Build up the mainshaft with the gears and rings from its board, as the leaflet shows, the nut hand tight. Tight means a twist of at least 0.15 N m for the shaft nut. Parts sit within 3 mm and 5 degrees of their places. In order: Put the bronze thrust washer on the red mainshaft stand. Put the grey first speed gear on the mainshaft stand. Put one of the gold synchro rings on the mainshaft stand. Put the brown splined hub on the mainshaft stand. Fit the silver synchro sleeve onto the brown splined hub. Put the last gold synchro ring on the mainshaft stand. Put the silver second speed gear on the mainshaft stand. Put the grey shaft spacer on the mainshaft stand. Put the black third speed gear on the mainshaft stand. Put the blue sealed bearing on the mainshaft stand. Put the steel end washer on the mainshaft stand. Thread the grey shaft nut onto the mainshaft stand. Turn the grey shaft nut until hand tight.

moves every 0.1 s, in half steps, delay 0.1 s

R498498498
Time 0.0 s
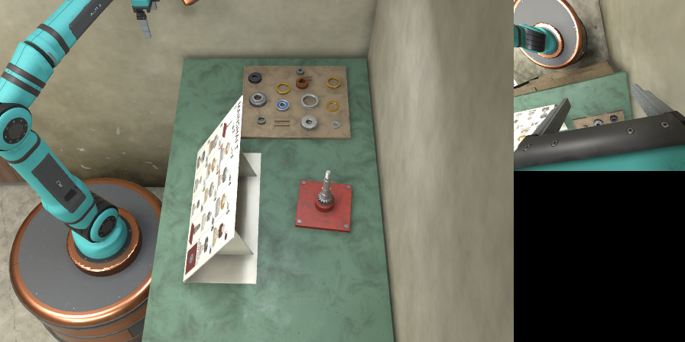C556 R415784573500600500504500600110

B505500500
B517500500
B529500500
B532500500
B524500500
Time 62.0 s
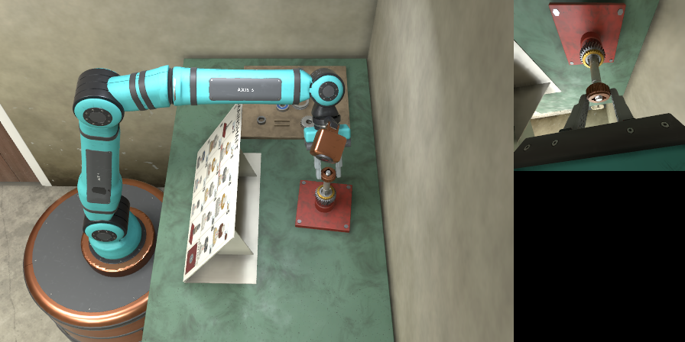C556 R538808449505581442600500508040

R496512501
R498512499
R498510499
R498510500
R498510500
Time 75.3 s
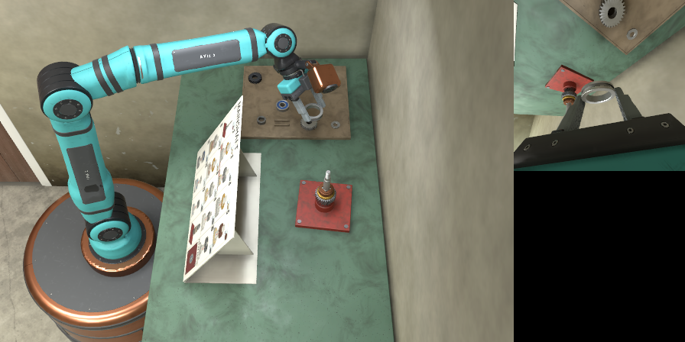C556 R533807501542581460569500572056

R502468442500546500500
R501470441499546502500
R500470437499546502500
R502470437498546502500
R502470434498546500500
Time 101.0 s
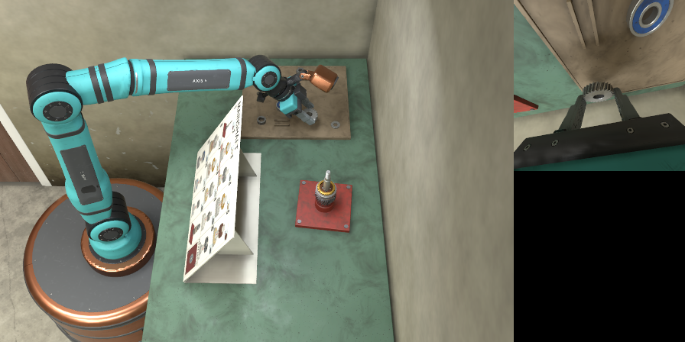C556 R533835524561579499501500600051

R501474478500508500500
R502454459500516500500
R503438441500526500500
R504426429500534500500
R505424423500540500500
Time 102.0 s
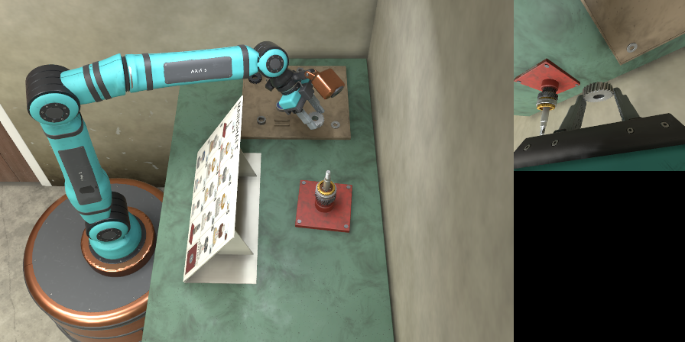C556 R535813500555579474543500590051

R503444428500544500500
R502444426498544499500
R502446422498544499500
R502448418497544501500
R503450411499544502500
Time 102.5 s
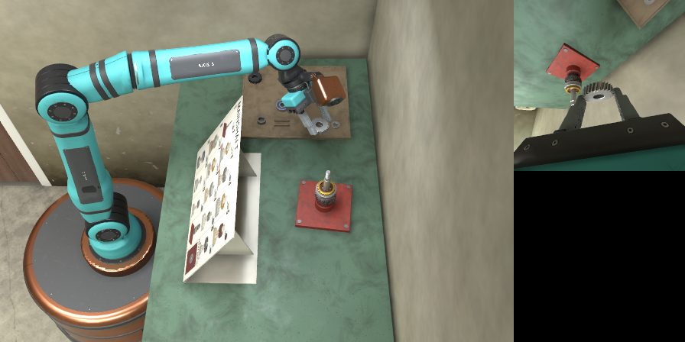C556 R536802484544579457570499571051

R505454399499544502500
R506458389498542499500
R508468385498532499500
R508476391498520500500
R505498407
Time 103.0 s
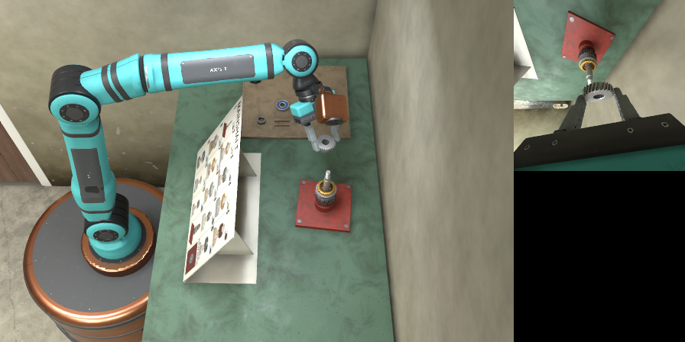C556 R538793462529579447588500548051

R506518428
R503540456
R501550478
R497548492
R496540497
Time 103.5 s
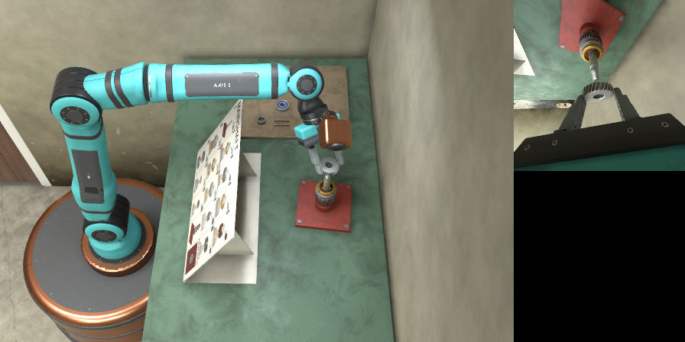C556 R539800450528579445589500546051

R496526499
R498516500
hold
R498502502
hold
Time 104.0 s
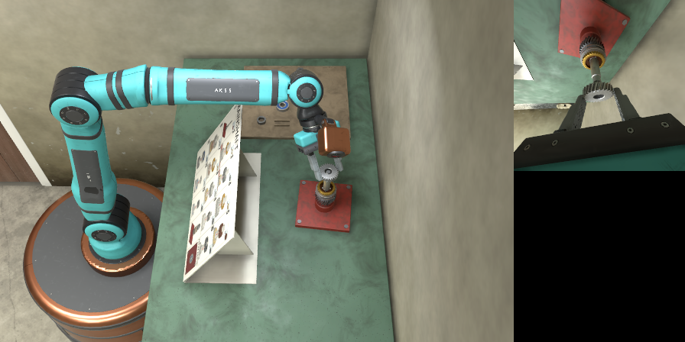C556 R539805449528579445589500546051

hold
R498496500
hold
R498500500
R498502500
R498506500
R498508500
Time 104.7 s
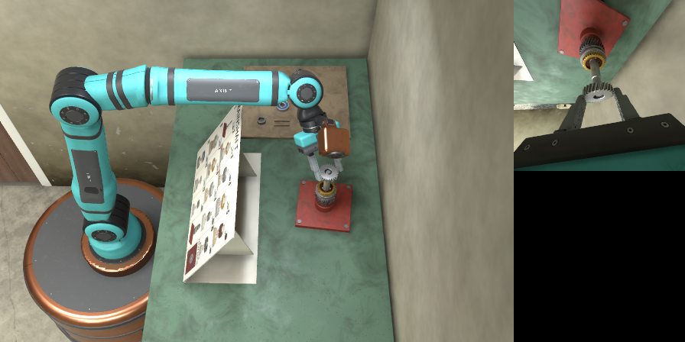C556 R539806449528579445589500546051

R498510500
R498510502
R498510502
R498510502
R498510500
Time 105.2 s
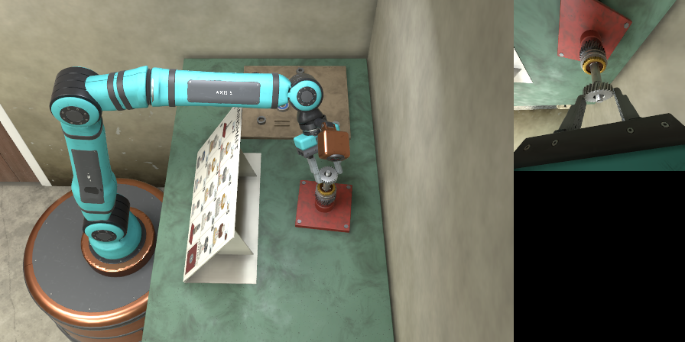C556 R539809449528579445589500546051

R498510500
R498510500
R498510500
R498510500
R498510500
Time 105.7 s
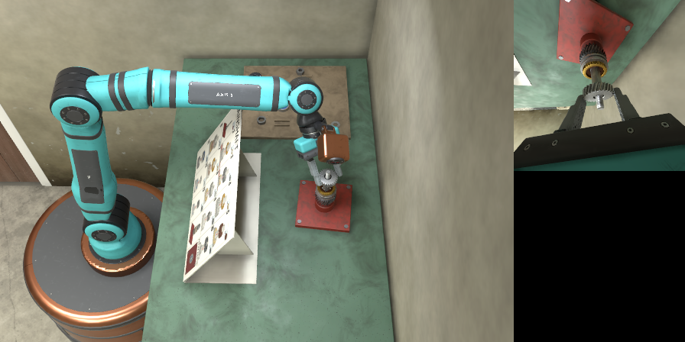C556 R539812449528579445589500546051

R498510500
R498510500
R498510500
R498510500
R498512500
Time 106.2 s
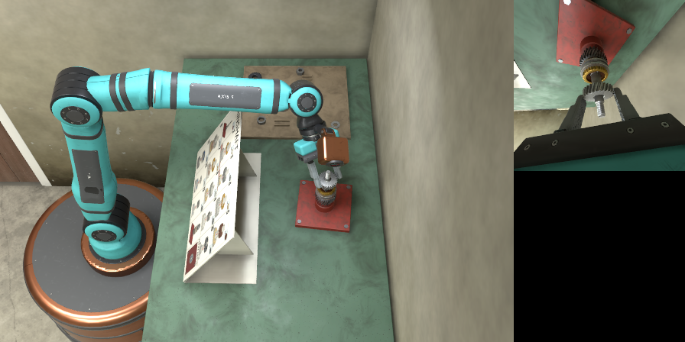C556 R539815450528579445589500546051

R498512500
R496512499
R496510499
R498510500
R498510500
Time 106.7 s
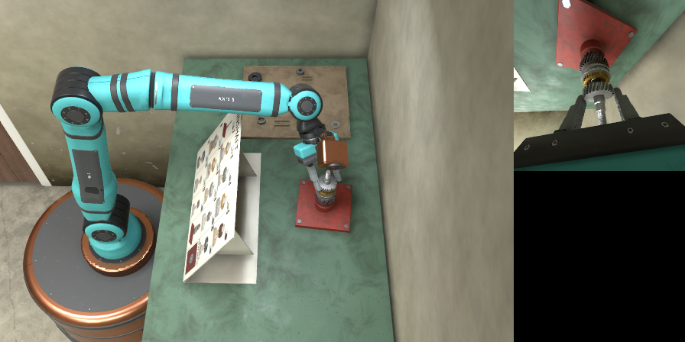C556 R539818450528579445589500546051

R498510498
R498510500
R496508499
R496506499
hold
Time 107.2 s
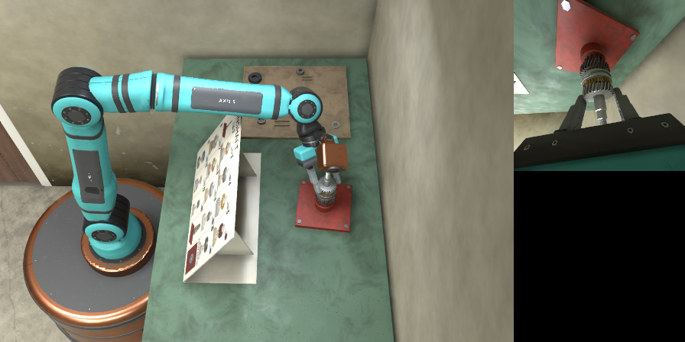C556 R539821449528579445589500546051

hold
R498496500500500500500
hold
hold
hold
R498498500500500500515
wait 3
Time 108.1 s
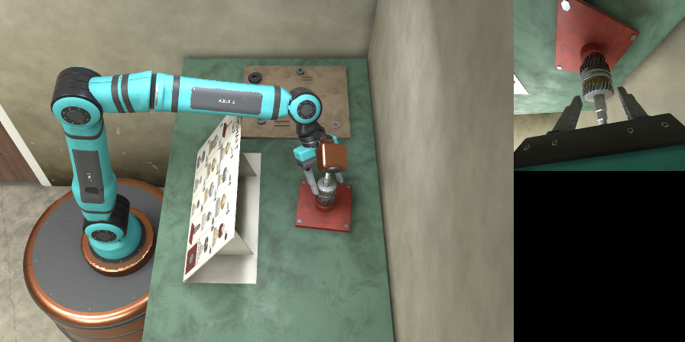C556 R539821449528579445589500546065

R495494503
R492488511
R485476522
R478460537
R472444552500498500500
R470432566500490500500
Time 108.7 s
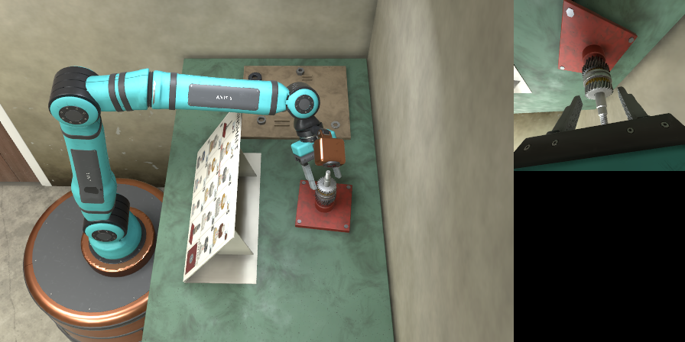C556 R537818453528579445589500546065

R468424576500482500500
R467416586500474500500
R466414591500470500500
R464416596500464500500
R463418600500462500497
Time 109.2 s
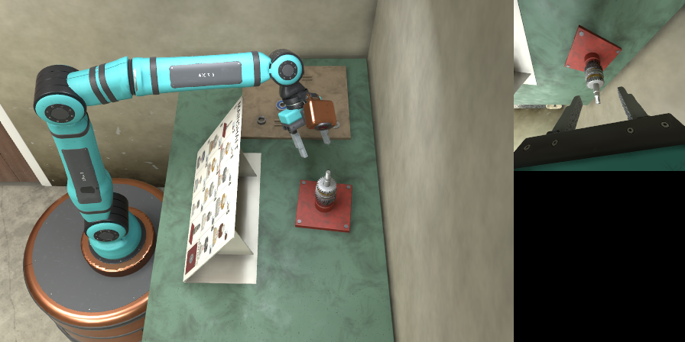C556 R530801470536579449582500558065

R462422601500458500500
R461428603501456498500
R458438604503456499495
R453448605503456499491
R450462606503456499500
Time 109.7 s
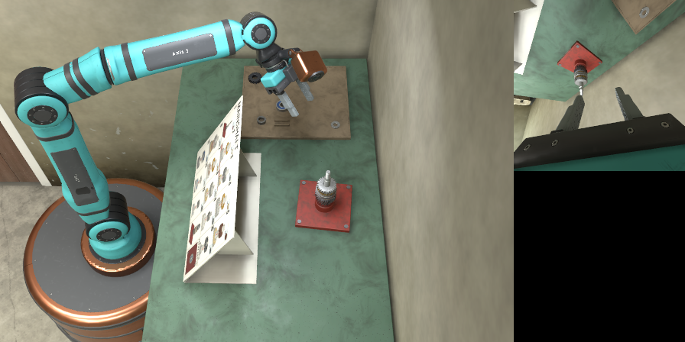C556 R522785492550578462560501580057

R447482608501454498495
R442506604501454499500
R438534597500454500495
R441564585502456499500
R445588571502456499500
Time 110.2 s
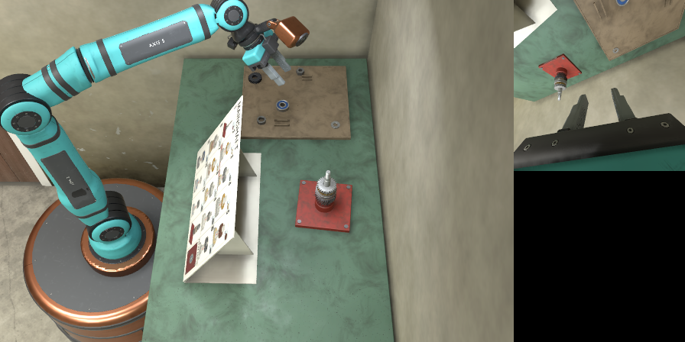C556 R511783515560578481530501595043

R451606553503458501500
R455618539503460501500
R459624526502462499500
R462626518502466499500
R465622510502472499500
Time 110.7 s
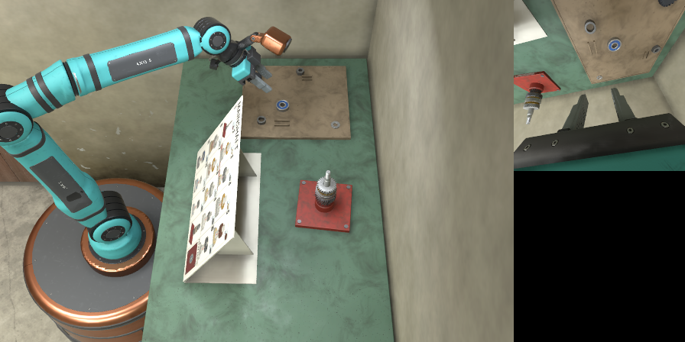C556 R500806527563578500499501600043

R473614506502478501500
R478598501
R481580498
R485560497
R489542498500500500500
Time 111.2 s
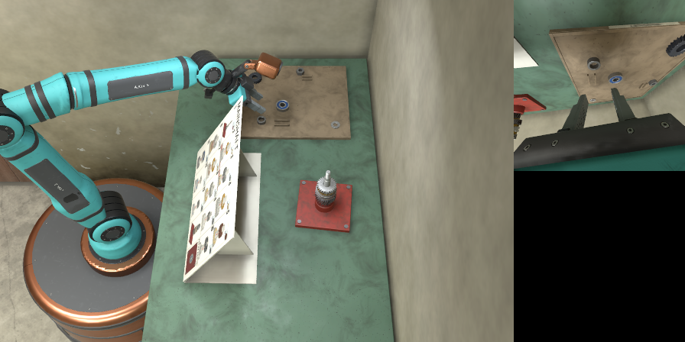C556 R495829529562578510484500599043

R492526499
R496514499
hold
R498502498
hold
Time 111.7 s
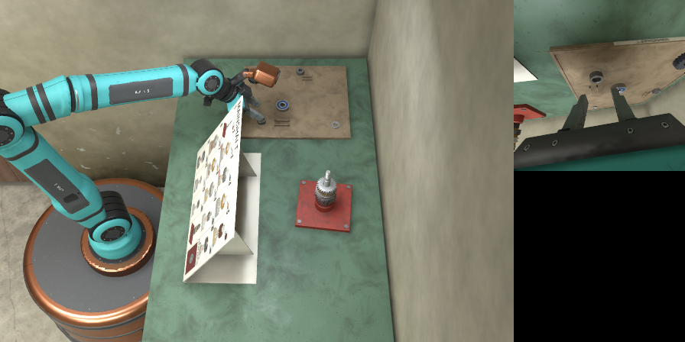C556 R494836528562578510484500599043

hold
hold
R502506502
R508514501
R513528502
R513536502
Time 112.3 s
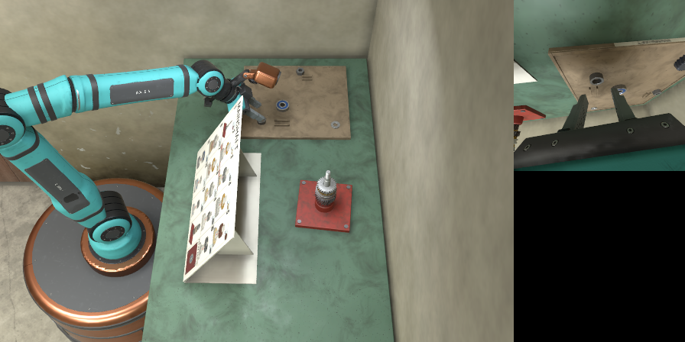C556 R494837529562578510484500599043

R509536503
R504528501
R500518500
R498512498
hold
